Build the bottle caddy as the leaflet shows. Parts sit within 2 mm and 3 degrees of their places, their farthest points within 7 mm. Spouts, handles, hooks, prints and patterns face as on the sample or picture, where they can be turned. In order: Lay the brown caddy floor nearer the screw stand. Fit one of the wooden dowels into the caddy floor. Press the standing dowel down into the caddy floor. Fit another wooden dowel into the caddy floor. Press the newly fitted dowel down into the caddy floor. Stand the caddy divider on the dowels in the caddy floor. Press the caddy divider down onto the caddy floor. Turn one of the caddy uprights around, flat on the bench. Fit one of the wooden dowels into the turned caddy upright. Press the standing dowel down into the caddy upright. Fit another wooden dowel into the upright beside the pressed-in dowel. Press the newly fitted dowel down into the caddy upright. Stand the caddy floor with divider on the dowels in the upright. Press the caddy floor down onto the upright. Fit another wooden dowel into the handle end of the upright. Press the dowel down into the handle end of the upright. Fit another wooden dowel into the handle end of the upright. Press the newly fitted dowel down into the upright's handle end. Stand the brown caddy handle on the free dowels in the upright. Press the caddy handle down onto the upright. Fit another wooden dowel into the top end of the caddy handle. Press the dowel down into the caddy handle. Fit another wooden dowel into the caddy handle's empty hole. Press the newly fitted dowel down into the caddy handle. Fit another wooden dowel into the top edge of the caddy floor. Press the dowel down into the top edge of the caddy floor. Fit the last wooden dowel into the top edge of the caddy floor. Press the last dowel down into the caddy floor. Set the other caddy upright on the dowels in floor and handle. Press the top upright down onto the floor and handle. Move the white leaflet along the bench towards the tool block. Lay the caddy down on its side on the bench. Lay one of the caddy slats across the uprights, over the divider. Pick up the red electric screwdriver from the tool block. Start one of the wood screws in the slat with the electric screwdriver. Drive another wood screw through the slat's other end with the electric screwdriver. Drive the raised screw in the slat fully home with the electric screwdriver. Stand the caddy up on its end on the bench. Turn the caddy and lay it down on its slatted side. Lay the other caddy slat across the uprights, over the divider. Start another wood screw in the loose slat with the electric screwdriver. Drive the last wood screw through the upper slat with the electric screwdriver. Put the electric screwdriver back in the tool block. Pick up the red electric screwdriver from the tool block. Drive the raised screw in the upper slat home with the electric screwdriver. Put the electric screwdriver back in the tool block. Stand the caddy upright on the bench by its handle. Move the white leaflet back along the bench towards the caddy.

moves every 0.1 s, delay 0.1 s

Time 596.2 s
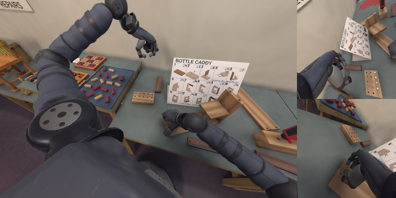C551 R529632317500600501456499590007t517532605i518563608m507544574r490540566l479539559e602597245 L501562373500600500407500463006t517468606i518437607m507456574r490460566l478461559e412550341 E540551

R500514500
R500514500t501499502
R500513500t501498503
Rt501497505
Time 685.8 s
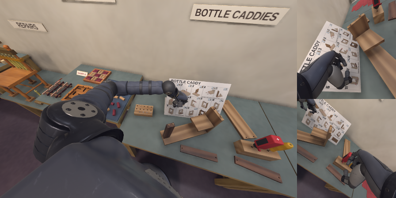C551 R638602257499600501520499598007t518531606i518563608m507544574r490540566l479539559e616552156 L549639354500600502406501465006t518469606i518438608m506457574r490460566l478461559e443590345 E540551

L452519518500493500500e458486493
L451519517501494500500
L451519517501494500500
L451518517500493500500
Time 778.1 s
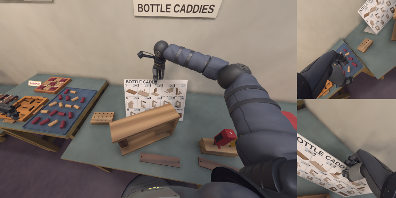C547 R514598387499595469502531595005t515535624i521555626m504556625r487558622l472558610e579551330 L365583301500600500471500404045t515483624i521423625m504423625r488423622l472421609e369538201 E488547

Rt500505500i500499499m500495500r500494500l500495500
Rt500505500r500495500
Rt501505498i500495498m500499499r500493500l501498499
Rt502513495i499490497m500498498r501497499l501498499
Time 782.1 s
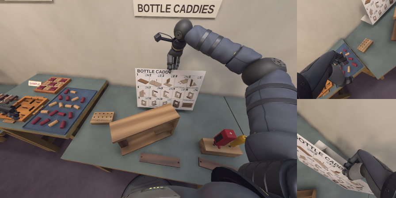C547 R538578388499597476504524597000t514537624i521549625m504551625r487550622l472553609e596543322 L365584301500600500471500404045t515483624i521423625m504423625r488423622l472421609e369538201 E488547

R543496497500504499500
R543496494500505499500
R543496492499505500500t504522491r501496498
R543496491499506500500e525499479
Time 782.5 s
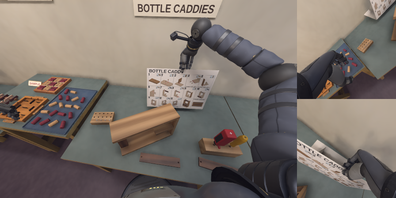C547 R557577386497597476511524596000t515537625i522549625m504551625r487550622l472553609e607545315 L365584301500600500471499404045t515483624i521423625m504423625r488423622l472421609e369538201 E488547

R542497491500507500500
R542497491500507500500
R543497491500507499500
R543497491500506499500
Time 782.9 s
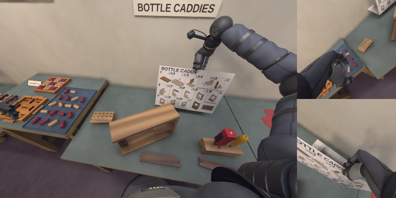C547 R575575383495597476521524595000t515537624i523549625m504551625r488550622l472553609e617544306 L365583301500600500471500404045t515483624i521423625m504423625r488423622l472421609e369538201 E488547

R543497491500506500500
R542498490500507500500
R540500490500507500500
R535503491500506500500
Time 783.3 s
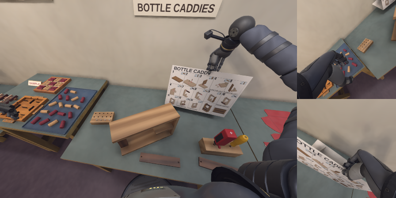C547 R593575379493597477530524592000t515537624i523549625m504551625r488550622l472553609e624546298 L365583301500600500471500404045t515483624i521423625m504423625r488423622l472421609e369538201 E488547

R528505493499505500500
R518506496499504499500t503521492i497487494r500498499
R510505498500503499500
R504503499
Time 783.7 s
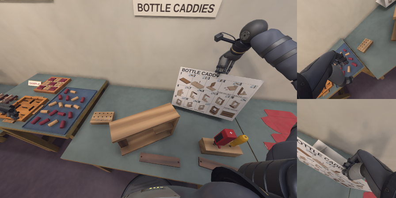C547 R602578377492597477536524590000t515537624i522550626m504551625r487550622l472553609e626547294 L365583301500600500471499404045t515483624i521423625m504423625r488423622l472421609e369538201 E488547

hold
hold
hold
hold
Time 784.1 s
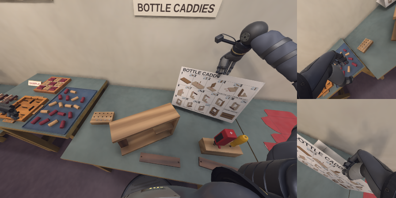C547 R602578376492597477536524590000t515538624i522550626m504551625r487550622l472553609e627547293 L365583301500600500471500404045t515483624i521423625m504423625r488423622l472421609e369538201 E488547

R499500499500500501500
R499502498e502498496
R499505497e502499497
R498508497e502500496
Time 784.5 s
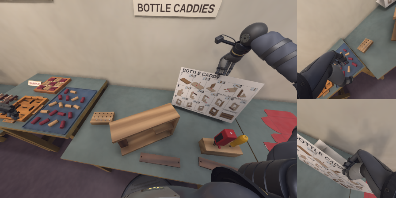C547 R602580376491597477536525590000t515538624i522550626m504551625r487550622l472553609e627548292 L365583301500600500471500404045t515483624i521423625m504423625r488423622l472421609e369538201 E488547

R498512498500499500500
R498514499
R499514501
R502512503500500501500
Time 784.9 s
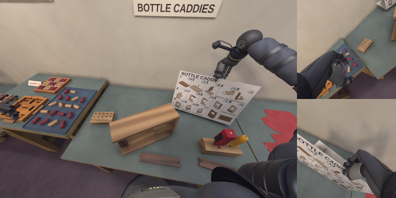C547 R601586376491597477535525590000t515538624i522550626m504551625r487550622l472553609e628548291 L365583301500600500471499404045t515483624i521423625m504423625r488423622l472421609e369538201 E488547

R504510507499500501500
R505507511i498484493
R505505514498500501500
R506505514
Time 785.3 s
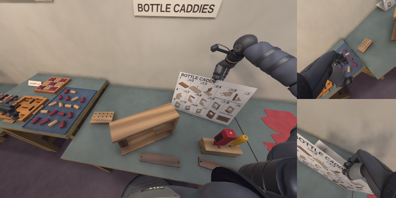C547 R603590380490596475534527590000t514538624i518550625m504551625r487550622l472553609e626549294 L365583301500600500471500404045t515483624i521423625m504423625r488423622l472421609e369538201 E488547

R506505515498500501500i501487495
R506505514
R506506514498500500500
R506507514498500500500
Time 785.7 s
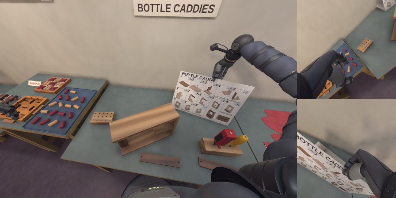C547 R606592386489595472534530589000t514538624i517550625m504551625r487550622l472553609e622549300 L365583301500600500471500404045t515483624i521423625m504423625r488423622l472421609e369538201 E488547

R506508514498500501500
R506508514
R505507512499500500500
R504505510499500500500
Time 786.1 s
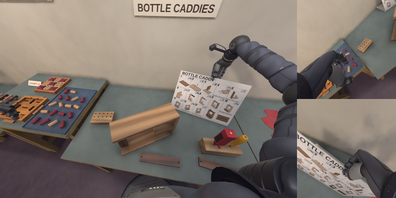C547 R608595392488595470533532588000t514538624i517550625m504551625r487550622l472553609e618550305 L365583301500600500471500404045t515483624i521423625m504423625r488423622l472421609e369538201 E488547

R503503507
R502503504
R501501501500500500500
R500500500i502486494
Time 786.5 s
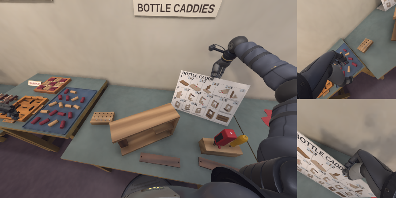C547 R609596394487594469533533588000t514538624i517551625m504551625r487550622l472553609e616550308 L365583301500600500471500404045t515483624i521423625m504423625r488423622l472421609e369538201 E488547

hold
hold
Rt502510497i502491497m500499499r500499500
Rt500499500i501500500m500499500r500499500
Rt500498500i500501500m500501500r500501500l500502500
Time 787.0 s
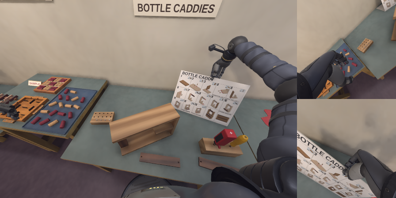C547 R609596394487594469533533588000t514538624i517551626m504552625r487551622l472553609e616550308 L365583301500600500471500404045t515483624i521423625m504423625r488423622l472421609e369538201 E488547

Rt500497500i499505501m500503500r500503500l500503500
Rt500497500m500505500r500505500l500505500
Rt501493500i498512500m500509500r501507499l500508500
Rt501487500i500521498m500513500r500518500l500512500
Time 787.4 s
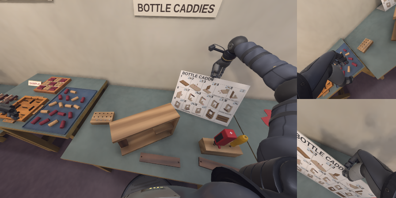C547 R609596394487594469533533588006t513534624i517553626m504555625r487554622l472556609e616550308 L365583301500600500471500404045t515483624i521423625m504423625r488423622l472421609e369538201 E488547

Rt501492500i502518498m500509500r500515500
Rt501496500i503510499m500508500r500510500l500510500
Ri502501501
Ri503497501
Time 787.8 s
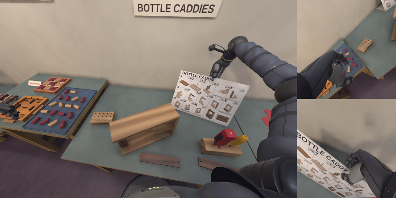C547 R609596394487594469533533588030t514524624i519572625m503567625r487570622l472569609e616550308 L365583301500600500471500404045t515483624i521423625m504423625r488423622l472421609e369538201 E488547

hold
hold
hold
R500498500
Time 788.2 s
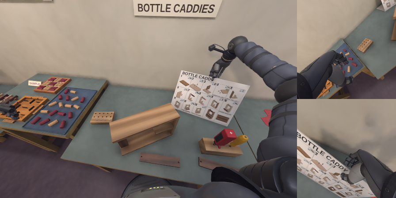C547 R609596394487594469533533588030t515524624i521569626m503569625r487570622l472572609e616550308 L365583301500600500471500404045t515483624i521423625m504423625r488423622l472421609e369538201 E488547

R501495502
R502489504
R502484505
R501480506
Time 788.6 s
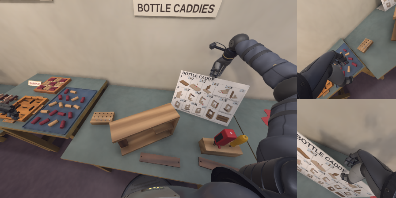C547 R610592396487594469533533588030t515524624i521569626m503569625r487570622l472572609e614549309 L365583301500600500471500404045t515483624i521423625m504423625r488423622l472421609e369538201 E488547

R501478505501498500500
R498479503502495500500
R495483498503492500500
R488488492504488500500e512495487
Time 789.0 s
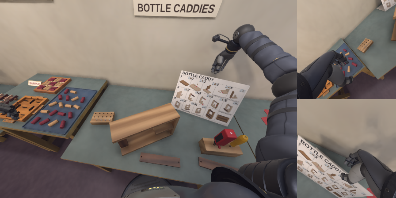C547 R609584397489595471527531591030t515524624i521569626m503569625r487570622l472572609e613546310 L365583301500600500471500404045t515483624i521423625m504423625r488423622l472421609e369538201 E488547

R483492485505485500500e518500481
R478497479506484501500e521504478
R475500476506484501500
R475501475505483501500
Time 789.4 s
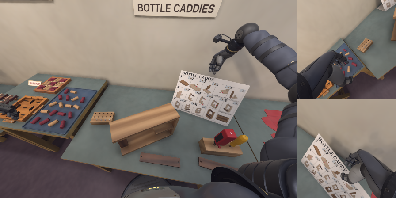C547 R600582389495597477505523597030t515524624i521569626m503569625r487570622l472572609e622547301 L365583301500600500471499404045t515483624i521423625m504423625r488423622l472421609e369538202 E488547

R475502475504483502500
R476501476504484502500
R477501476505484501500
R478500476505483501500
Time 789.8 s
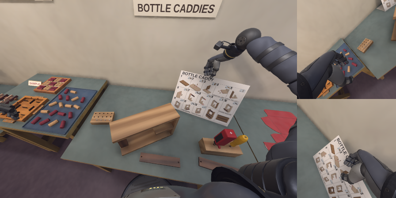C547 R590583379499599484481516597030t515524624i521569626m503569625r487570622l472572609e628549292 L365583301500600500471499404045t515483624i521423625m504423625r488423622l472421609e369538201 E488547

R478500475504483502500
R477500475504483502500
R476500474505483502500
R475499473505484502500
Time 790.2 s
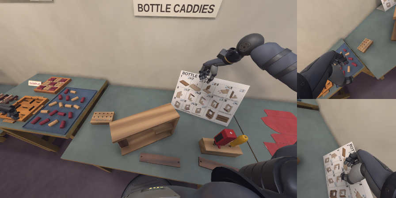C547 R580583368500600491456508590030t515524624i521569626m503569625r487570622l472572609e631550285 L365583301500600500471500404045t515483624i521423625m504423625r488423622l472421609e369538201 E488547

R475500473505484501500
R478500475505486501500
R481500479504488501500
R487500485503492501500
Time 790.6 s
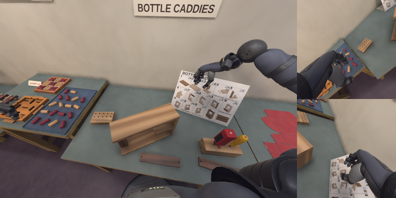C547 R571582358500600499439501579030t515524624i521569626m503569625r487570622l472572609e634550279 L365583301500600500471500404045t515483624i521423625m504423625r488423622l472421609e369538202 E488547

R492500491502495501500
R496500496
hold
hold
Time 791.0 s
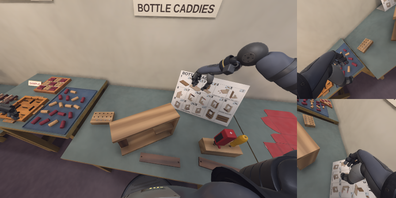C547 R568583356499600501435499576030t515524624i521569626m503569625r487570622l472572609e634550277 L365583301500600500471500404045t515483624i521423625m504423625r488423622l472421609e369538201 E488547

B499500499
B494500491
B485500476
R502499498 B473501459
R504498496 L503498497 B464502445
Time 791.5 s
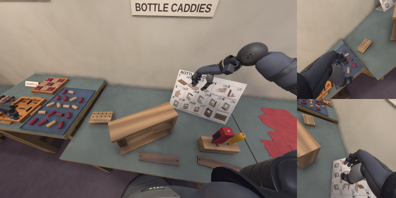C547 R569583355500600500435500576030t515525624i521569626m503569625r487570622l472572609e636550272 L365584301500600499471499404045t515483624i521423625m504423625r488423622l472421609e370537201 E488547

R504498495 L503497497 B457502436
R502499496 L502498498 B453503432
B453503431
B456503434
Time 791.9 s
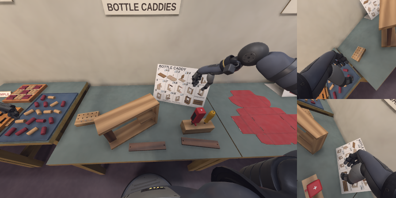C547 R569583355499600500435499576030t515525624i521569626m503569625r487570622l472572609e636550271 L365583302499600500471500404045t515483624i521423625m504423625r488423622l472421609e368538203 E488547

B461502443
B468502455
B479501469
R498500503 L498501501 B490500486
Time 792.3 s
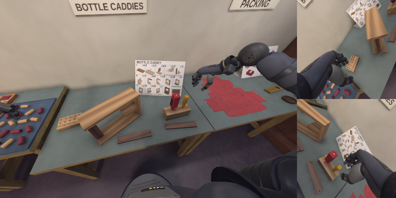C547 R569582356499600501435499576030t515524624i521569626m503569625r487570622l472572609e635550276 L365583302499600500471500404045t515483624i521423625m504423625r488423622l472421609e368538203 E488547

R496501504 L497502502
hold
hold
hold
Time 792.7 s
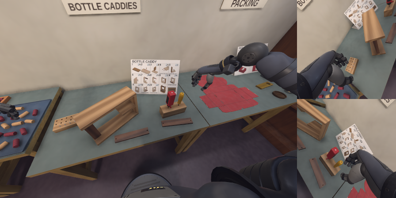C547 R568583355499600500435499576030t515525624i521569626m503569625r487570622l472572609e635550277 L365583301500600499471499404045t515483624i521423625m504423625r488423622l472421609e369538201 E488547

hold
hold
hold
hold
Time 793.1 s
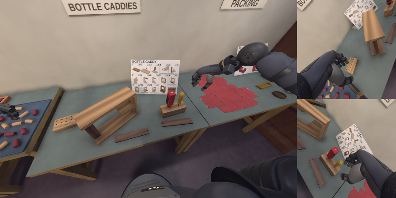C547 R568583356499600500435499576030t515525624i521569626m503569625r487570622l472572609e634550278 L365583302500600500471500404045t515483624i521423625m504423625r488423622l472421609e369538202 E488547

hold
hold
Lt500502500i500497501
Lt500510501i501489502m500493501r500509498l501504500
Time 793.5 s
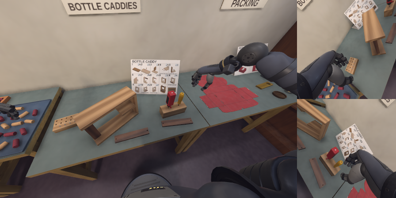C547 R568583356499600500435499576030t515525624i521569626m503569625r487570622l472572609e634550277 L365583301500600500471500404045t515483624i521423625m504423625r488423622l472421609e369538202 E488547

Lt500520501i502479501m501483502r501527482l504523494
Lt500524499i502477498m502475500r502534462l506537477
Lt500520497i502486498m502478499r502526452l505534457
Li501491498r501510464l502517459
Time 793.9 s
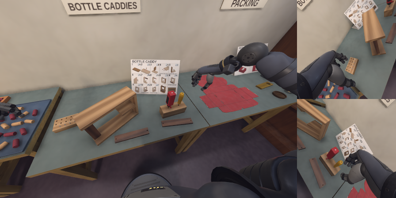C547 R568583356499600500435499576030t515525624i521569626m503569625r487570622l472572609e634550277 L365583301500600500471500404088t515505625i523400626m505402627r489455593l478453595e369538201 E488547

Ll500503476
Lr500500495l500499491
Lr500500498
hold
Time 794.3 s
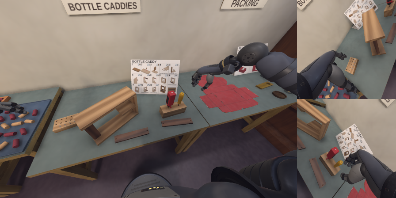C547 R568583356499600500435499576030t515525624i521569626m503569625r487570622l472572609e634550277 L365583301500600500471500404096t515513623i524394624m506394625r490460566l478461560e369538201 E488547

hold
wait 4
L505500503501500500500t500490502i500507501m500504500
L511500506502500501500t500482502i500515501m500512500
L520500511504500501500i500514501
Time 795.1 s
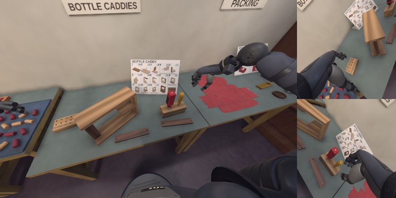C547 R568583356499600500435499576030t515525624i521569626m503569625r487570622l472572609e634550277 L367583303499600501471501404088t515504624i524402626m506398626r490460566l478461560e369538202 E488547

L528500517507500501500t500489500i500511500m500511500
L537500522509501502500t500490500i500511500m500512500
L543500525510501502500t500487500i500511500m500512500
L545500526510500502500t500488500i500511500m500512500
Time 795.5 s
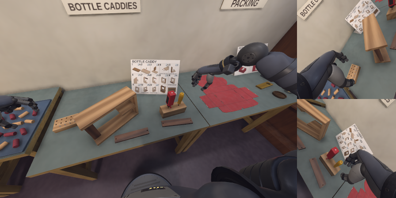C547 R568583356499600500435499576030t515525624i521569626m503569625r487570622l472572609e634550277 L382583312496599513470511405057t515488625i524418626m506414626r490460566l478461560e367540205 E488547

L546501526510500502500t500497500i500505500m500511500
L546501526511500501500t500498500i500505500m500505500
L545501525511500500500t500502500i500501500
L545501524511499500500t501492499i500505499m500503499r500500499l501500499
